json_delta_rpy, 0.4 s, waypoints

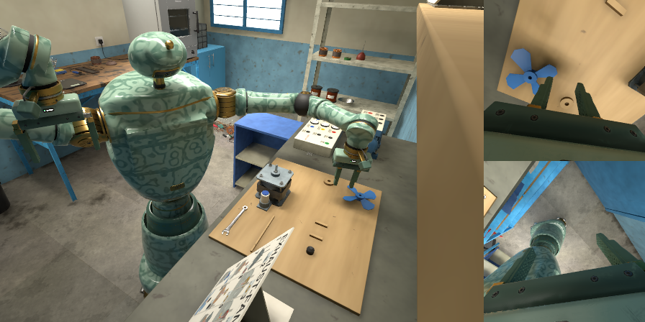R 318 -278 316, 0 0 -100, 0 -100 0, 110. L 543 475 92, -1 0 -100, -70 -72 1, 42. Base. Camera 946 -193 633, -71 44 -56, 51 86 3

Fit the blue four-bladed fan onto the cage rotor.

{"right": {"position": {"x": 0.1, "y": 0.1, "z": -0.1}}, "left": {"position": {"x": 29.0, "y": 69.6, "z": -33.8}, "rotation": {"roll": 0.7, "pitch": -0.1, "yaw": 4.1}}}
